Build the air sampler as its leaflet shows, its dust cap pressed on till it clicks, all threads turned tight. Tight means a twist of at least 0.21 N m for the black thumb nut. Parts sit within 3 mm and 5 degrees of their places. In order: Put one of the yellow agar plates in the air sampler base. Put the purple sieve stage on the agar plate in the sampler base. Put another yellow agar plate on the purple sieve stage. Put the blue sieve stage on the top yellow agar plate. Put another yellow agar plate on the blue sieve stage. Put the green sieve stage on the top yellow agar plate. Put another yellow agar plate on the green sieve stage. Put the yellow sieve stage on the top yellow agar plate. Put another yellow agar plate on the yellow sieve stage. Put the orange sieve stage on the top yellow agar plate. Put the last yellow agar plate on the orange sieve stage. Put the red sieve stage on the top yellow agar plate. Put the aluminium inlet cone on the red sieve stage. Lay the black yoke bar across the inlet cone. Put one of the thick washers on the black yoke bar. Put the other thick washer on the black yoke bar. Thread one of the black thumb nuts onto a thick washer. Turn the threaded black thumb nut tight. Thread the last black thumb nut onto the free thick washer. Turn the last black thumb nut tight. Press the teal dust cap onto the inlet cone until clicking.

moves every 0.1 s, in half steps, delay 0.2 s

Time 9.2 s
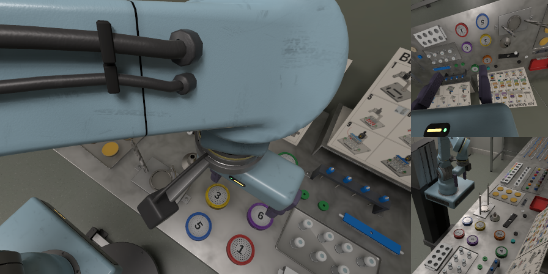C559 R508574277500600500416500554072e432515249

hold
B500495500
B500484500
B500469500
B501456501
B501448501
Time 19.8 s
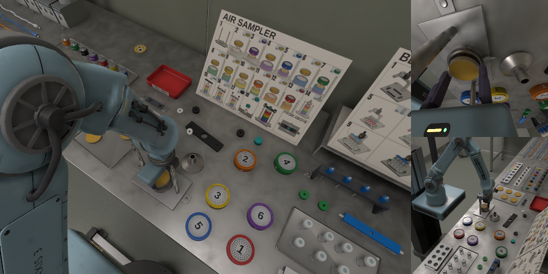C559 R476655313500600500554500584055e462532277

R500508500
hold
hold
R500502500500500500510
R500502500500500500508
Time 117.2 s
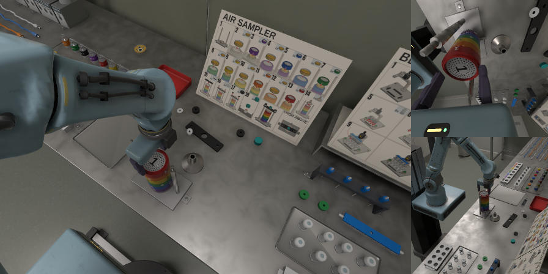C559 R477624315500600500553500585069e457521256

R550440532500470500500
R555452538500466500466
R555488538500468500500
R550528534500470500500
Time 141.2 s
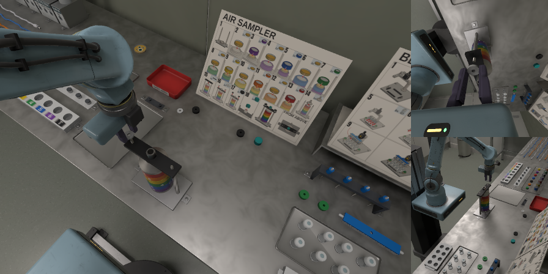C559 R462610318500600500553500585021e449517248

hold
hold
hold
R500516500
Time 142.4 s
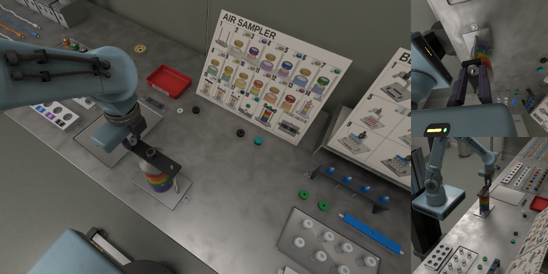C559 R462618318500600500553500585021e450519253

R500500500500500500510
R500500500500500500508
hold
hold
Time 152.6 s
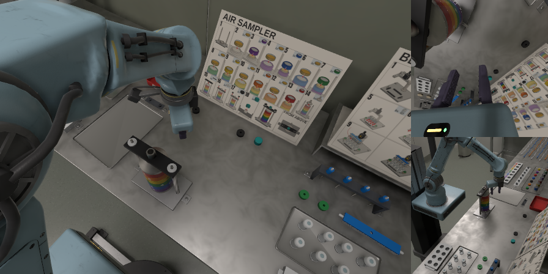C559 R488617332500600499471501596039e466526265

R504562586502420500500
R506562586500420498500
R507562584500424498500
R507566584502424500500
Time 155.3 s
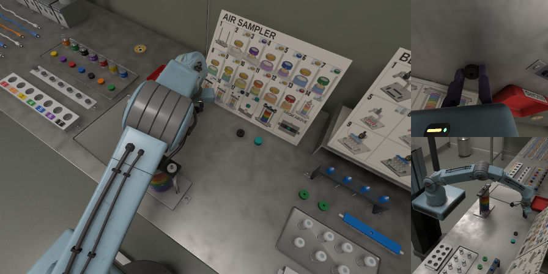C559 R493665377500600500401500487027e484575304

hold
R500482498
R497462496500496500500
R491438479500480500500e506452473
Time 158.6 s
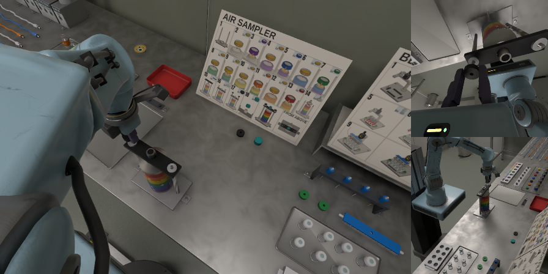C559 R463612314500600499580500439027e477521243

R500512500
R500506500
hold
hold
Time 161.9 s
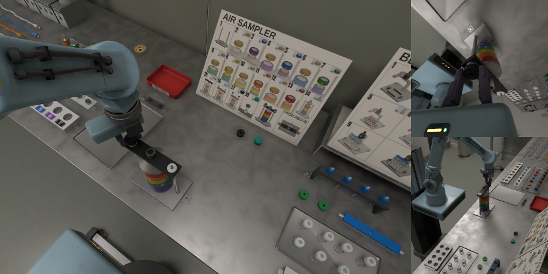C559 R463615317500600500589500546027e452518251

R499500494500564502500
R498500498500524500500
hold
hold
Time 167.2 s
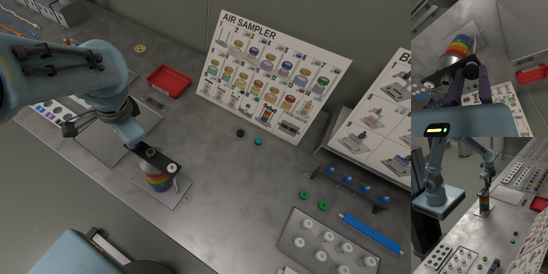C559 R458616319500600500442500581027e456518251

R508498501500606502500
R508500499500608502500
R508500497500606502500
R507500495500606500500
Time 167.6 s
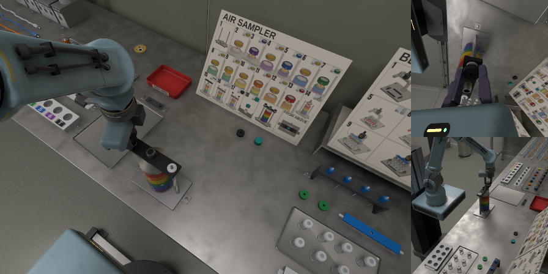C559 R461616319500600500519500598027e455519252

R505498493500608500500
R505500491502606500500
R503500491502604502500
R500500490500604502500
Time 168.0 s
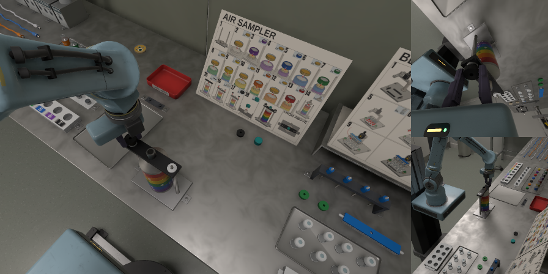C559 R463616317500600499584500554027e453518251

R499500492500582500500
R498498498500540500500
hold
hold
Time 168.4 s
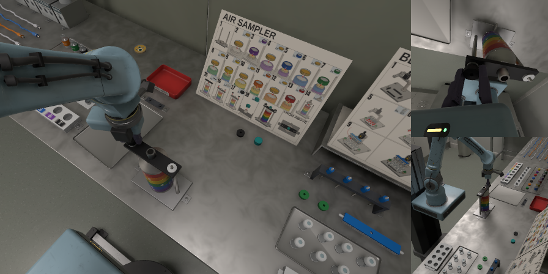C559 R463616315500600500599500484027e450517250

R502498502502500500514
R504498501502492500500
R503500506500456500500
R502502512500418500500
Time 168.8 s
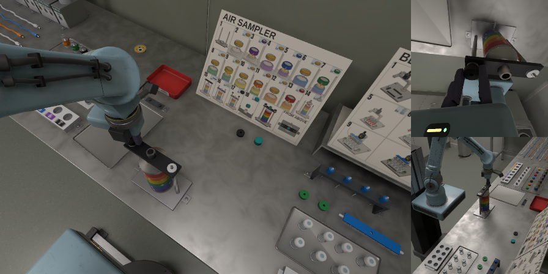C559 R463616315500600500598500478027e450517250

R498502514500400500500
R494500513500394498500
R492500513500392498500
R490500512498392500500e519504507
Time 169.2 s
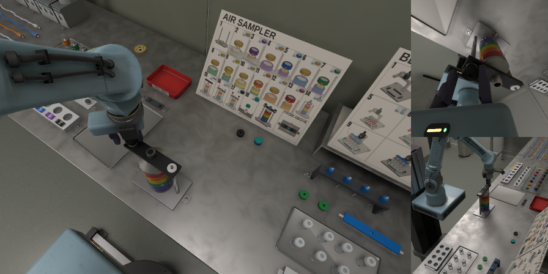C559 R464616317500600500598500520041e452518251

R487500508498394500500
R486500504500394500500
R484500503500394500500
R486500500500394498500
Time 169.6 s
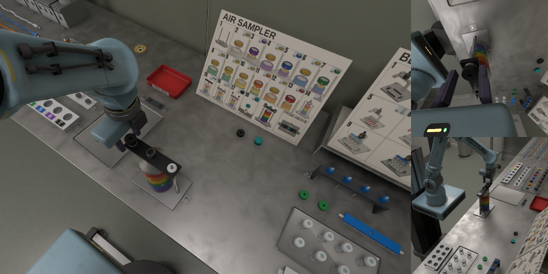C559 R461616320500600500543500590041e455519252

R486500498500392500500
R487500492500394500500
R488502490500394500500
R488500490500396498500
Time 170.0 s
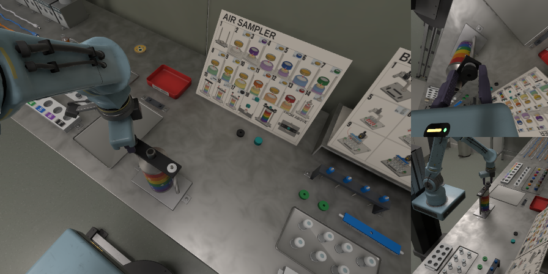C559 R458616320500600500464500593041e457519252

R492500487500396498500
R495500485500394500500e516498487
R500500486500398500500
R502500486500396500500
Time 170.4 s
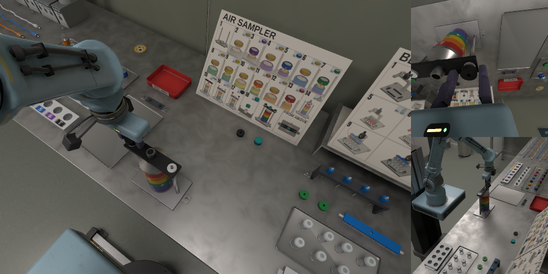C559 R456616317500600500407500537041e458518250

R502500486500398500500
R506500487500398500500
R510500488500398498500
R511500490500398498500
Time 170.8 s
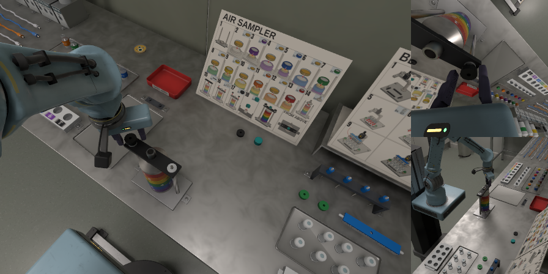C559 R456616314500600500408500461041e461518247

R513500494500398500500
R514500500500398500500e534506497
R512500502500416500484e533508501
R509500503500454500500e516506501
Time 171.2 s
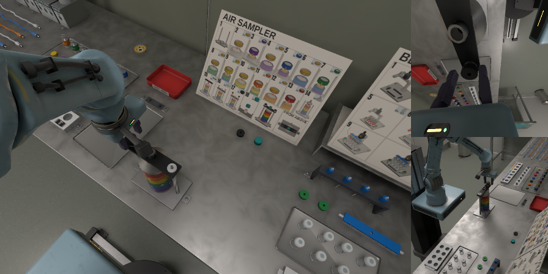C559 R458616312500600500454500411041e464518245

hold
hold
R498500502500518500496
R492500501500558500500
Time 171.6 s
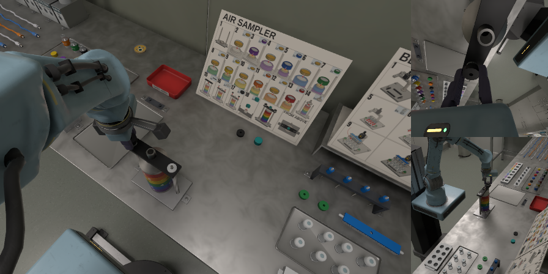C559 R460616312500600500502500400028e469519245

R488500504500590500500
R489500506500600500500
R489500508500602502500
R491500509502604502500
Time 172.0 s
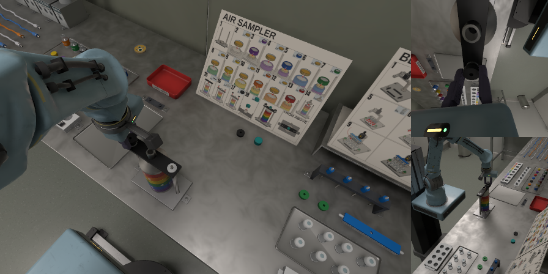C559 R459616313500600500464500407027e466518246

R493500509500602500500
R494500511500602500500
R496500511500602500500
R498500511500602500500
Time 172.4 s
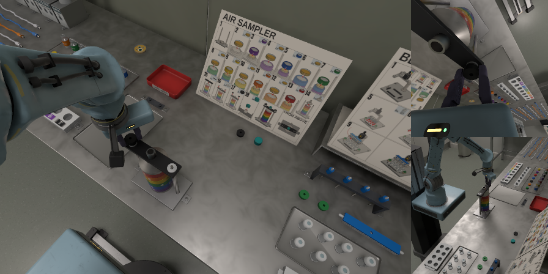C559 R457616314500600500409500459027e461518247

R500500510500602500500
R502500510500604500500
R504500510500602502500
R506500509500604502500
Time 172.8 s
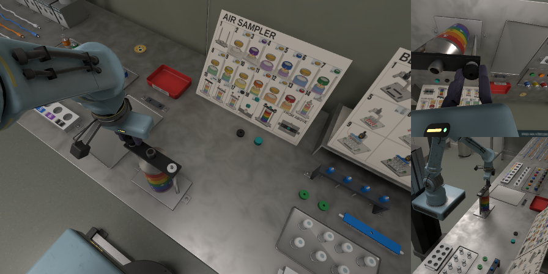C559 R457616317500600500407500536027e458518249

R507500507500608502500
R509500505500608502500
R509500503500606500500
R510500500500608500500
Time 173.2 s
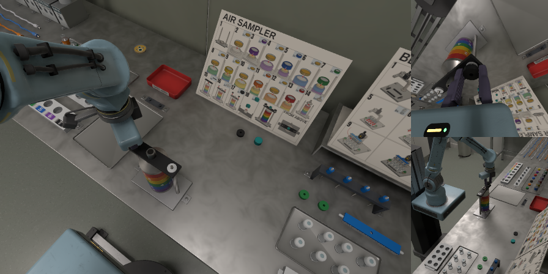C559 R459616319500600500461500592027e456519251

R510500498500608502500
R512500496500608502500
R509500494500608500500
R507500491500606500500e495496493
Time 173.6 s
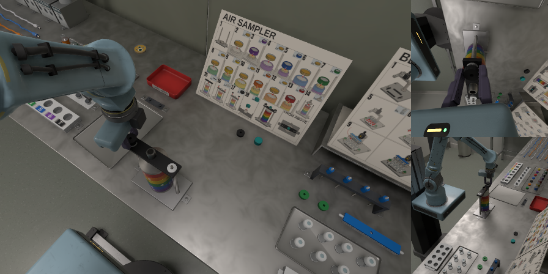C559 R461616319500600500530500595027e454519252

R506500489500606500500
R502500489500606500500
R500500488500604500500
R498500490500580500500
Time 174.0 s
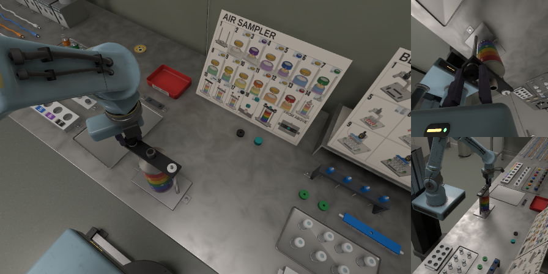C559 R463616317500600500594500534027e452518251

R497500494500536500500
R498500498
hold
hold
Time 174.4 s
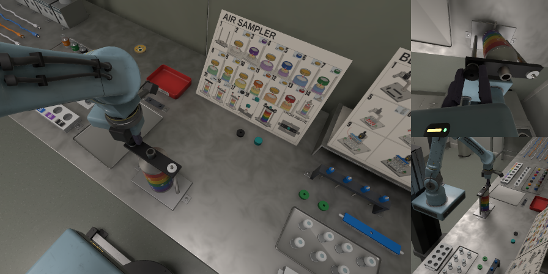C559 R463616315500600500598500478027e450517250

R502500500500498500514
R504500499500492500500
R503500506500456500500
R500500512500418500500
R498500514500400500500
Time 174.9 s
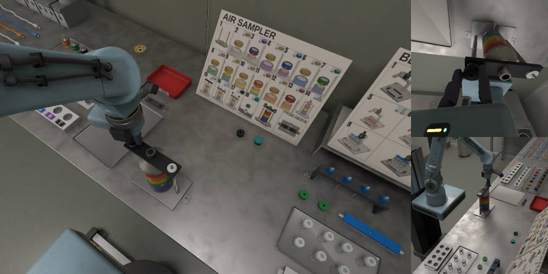C559 R464616315500600500598500480037e450517250

R496500513500394500500
R492500513500392500500
R490500512500390500500
R487500508500392500500
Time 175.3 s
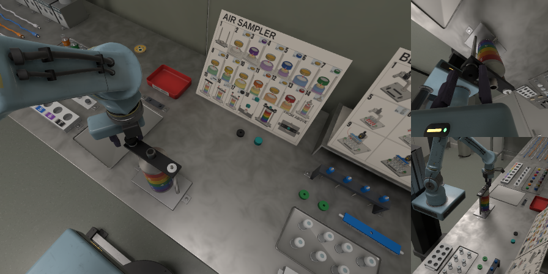C559 R463616318500600500588500548041e452518252

R485500505500396498500
R484500503500394498500e516502499
R484500501500392500500
R487500496500394500500
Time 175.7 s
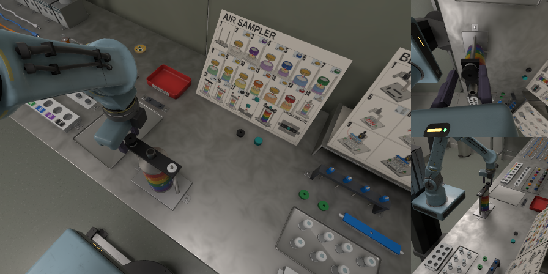C559 R461616320500600500525500597041e454519252

R485502492500392500500
R486502490500392500500
R492500489500392498500
R494498487500392498500
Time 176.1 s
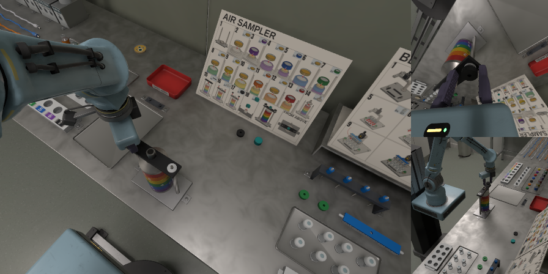C559 R457616319500600500446500584041e457519251

R494500487500394500500
R498500486500396500500
R502500486500398498500
R504500485500398498500
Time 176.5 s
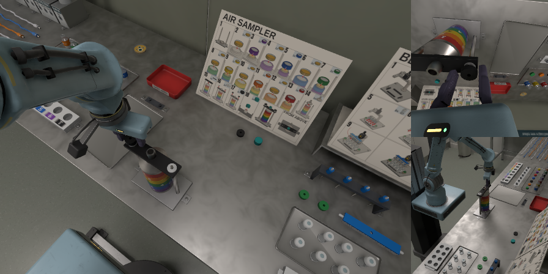C559 R456616317500600500404500528041e459518249

R506500487500400500500e520500489
R508500489500400500500
R513500490500396500500
R511500494500396500500
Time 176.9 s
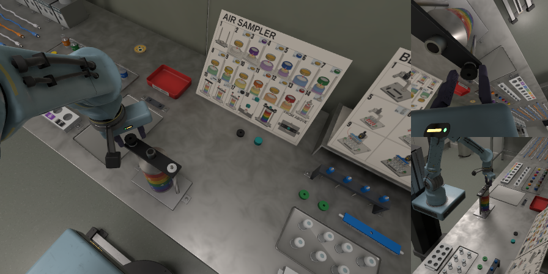C559 R456616314500600500417500444041e462518247

R514500500498398500500
R512502502498414500484
R506500501500454500500
R502500502
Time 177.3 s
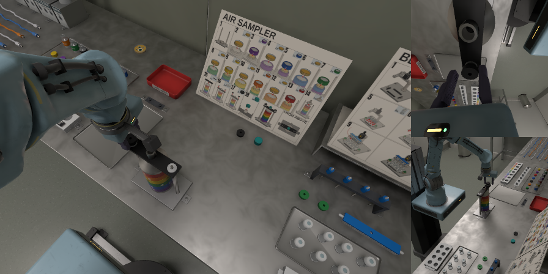C559 R459616312500600500481500402041e467519245

hold
R498500502500518500496
R494500503500556500500
R490500504500590500500
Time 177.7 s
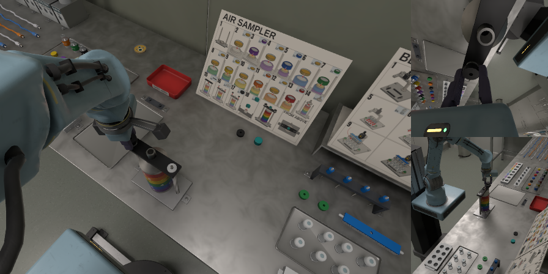C559 R460616312500600500501500400028e469519245

R491500506500600500500
R491500506500602500500
R493500507500602500500
R493500509500604500500
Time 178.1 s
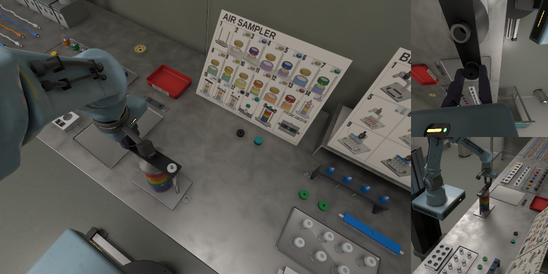C559 R458616313500600500446500416027e464518246

R495500509500602500500
R497500509500600500500
R498500511500600500500
R500500510500602500500
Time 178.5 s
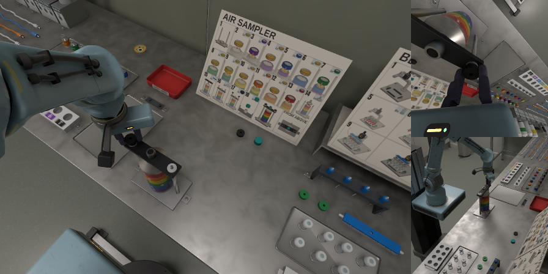C559 R457616315500600500405500469027e460518248

R502500510500602500500
R504500510500604500500
R505500507500606502500
R507500507500606502500
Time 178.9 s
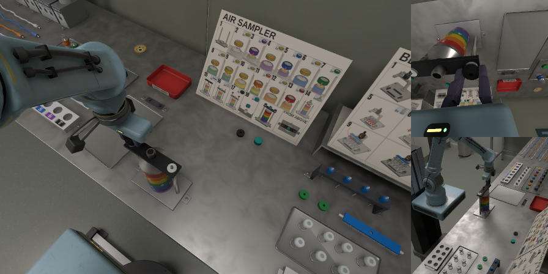C559 R457616317500600500410500544027e458518250

R509500505500610502500e497502505
R509500505500606500500e498502502
R511500502500604500500
R510500498500608502500
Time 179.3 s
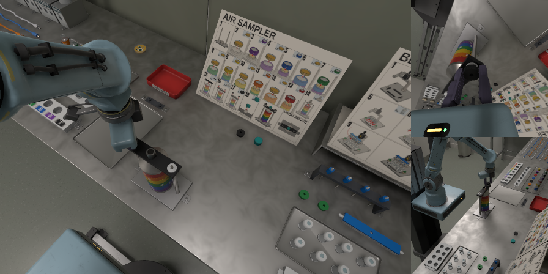C559 R459616319500600500481500598027e456519252

R510500496502606502500
R509500494500606500500
R507500491500608500500
R505500491500606500500
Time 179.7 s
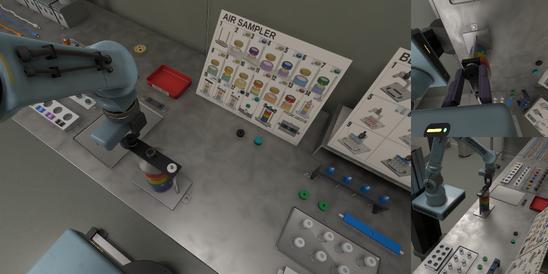C559 R461616319500600500549500587027e454519252

R502500489500604500500
R500500488500604500500
R498500490502580502500
R497500496502536500500
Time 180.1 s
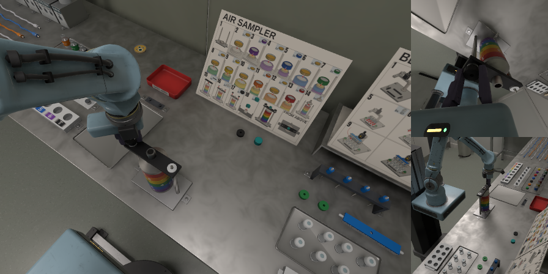C559 R463616316500600499599500515027e451518251

R498500498500510500500
hold
hold
R500500500500498500514
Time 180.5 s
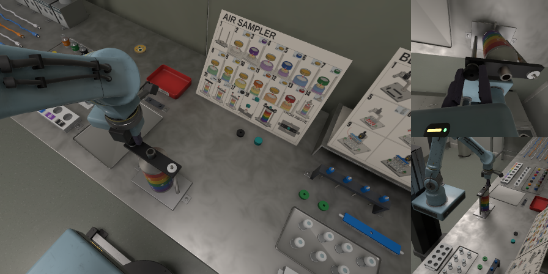C559 R463616315500600500598500478027e450518250

R504500499500490500500
R503500506498456500500
R502500512498418500500
R498500514500398500500
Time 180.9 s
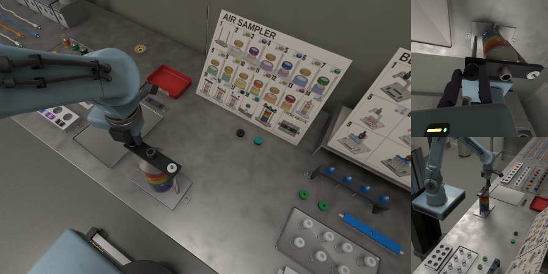C559 R463616315500600500598500480038e450518250

R494500513500394500500
R492500513500394500500
R490500512500392500500
R487500508500394500500
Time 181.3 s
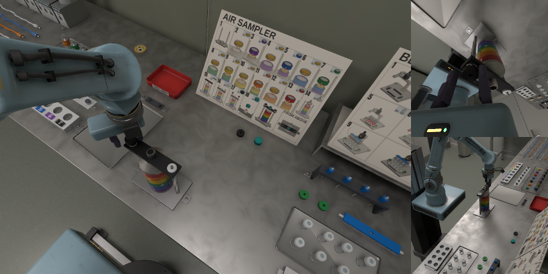C559 R463616318500600500592500540041e452518251

R485500505500396498500e517502503
R486500502500394498500
R488500500500394500500
R483502497500394500500
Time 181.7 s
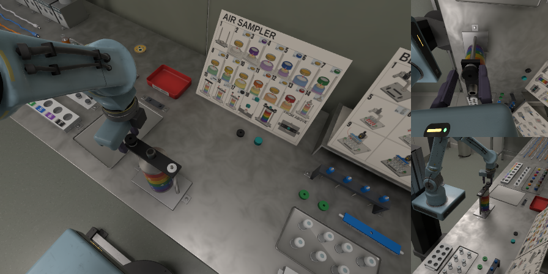C559 R460616320500600500524500597041e455519252

R485502494500392500500
R488500490500392498500
R490500487500394498500
R492500487500394500500
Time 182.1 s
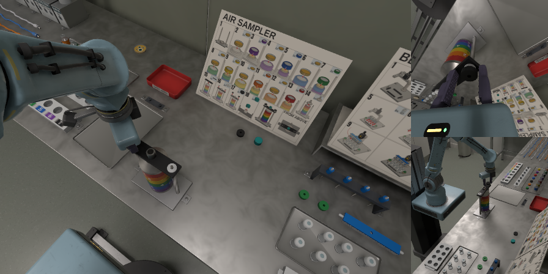C559 R457616319500600500445500584041e457519252

R496500486498394500500
R500500486500394498500
R500500486500398500500
R504500485500400500500
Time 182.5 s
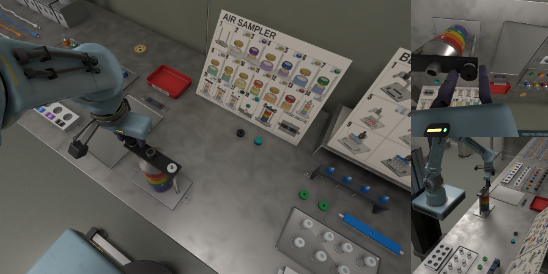C559 R456616316500600500402500518041e459518249

R508500487500398500500e520500487
R508500489500398500500
R511500490500398500500
R513500494500396500500
